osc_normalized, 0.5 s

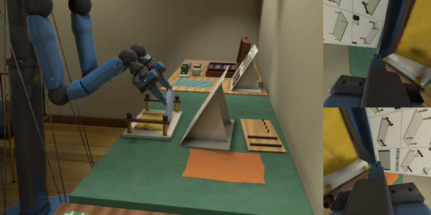R 565 -121 953, 66 4 -75, 74 4 67, 2. L 550 113 953, 67 4 -74, -74 -5 -67, 2. Base. Camera 841 -1682 1338, -17 95 -26, 98 18 2

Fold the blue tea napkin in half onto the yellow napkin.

[-0.019, 0.001, -0.020, 0.003, -0.020, 0.000, 1.00, -0.018, 0.000, -0.015, 0.011, -0.008, 0.006, 0.98, 0.000, 0.000, 0.000]
